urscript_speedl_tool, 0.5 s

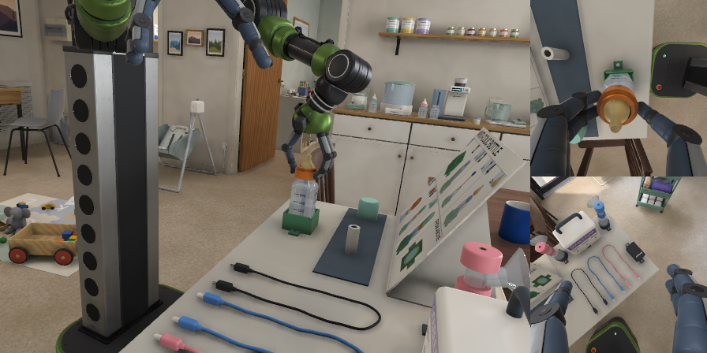R -66 -10 438, 27 87 -42, -84 0 -55, 126, tips 0 -75 146, 12 74 147, -12 74 147. L 112 225 857, 0 100 -2, -86 1 51, 45, tips 0 31 145, 12 -31 147, -12 -31 147. Camera 369, 2 28 96, 100 -7 0

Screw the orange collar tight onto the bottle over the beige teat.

speedl(in_tool([0.000, 0.000, 0.000, 0.00, 0.00, 0.00]), a=5) # right
rq_move(0) # right
set_thumb([0.000, 0.000, 0.000]) # right
set_index([0.000, 0.000, 0.000]) # right
set_middle([0.000, 0.000, 0.000]) # right
speedl(in_tool([0.000, -0.002, 0.003, 0.01, 0.01, 2.17]), a=5) # left
rq_move(193) # left
set_thumb([0.000, 0.000, 0.000]) # left
set_index([0.000, 0.000, 0.000]) # left
set_middle([0.000, 0.000, 0.000]) # left
